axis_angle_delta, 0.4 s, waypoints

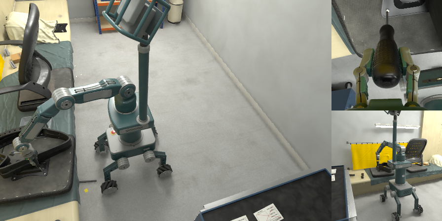R 646 160 265, 0 -1 -100, -22 -98 1, 31. Base. Camera 192 1013 1569, -28 -59 -75, -94 33 9

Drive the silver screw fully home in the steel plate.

position: 0.1 0.0 -0.6; rotation: 0.92 -0.35 -0.20 0.2; gripper: 0.0
base: 0.0 0.0 0.0
